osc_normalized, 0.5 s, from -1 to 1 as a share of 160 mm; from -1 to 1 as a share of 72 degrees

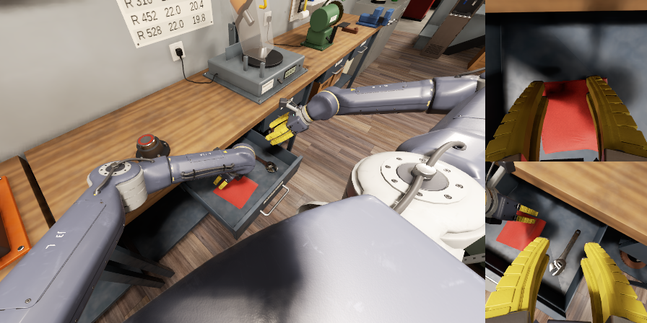R 447 -462 962, 53 40 -75, 60 -80 0, 54. L 479 -235 793, 40 13 -91, 31 -95 0, 64. Camera 80 -44 1477, 49 -36 -79, -59 -81 0

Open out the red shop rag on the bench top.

[0.000, 0.000, 0.000, 0.000, 0.000, 0.000, 0.03, -0.005, 0.011, -0.137, 0.004, -0.001, -0.009, -0.15]
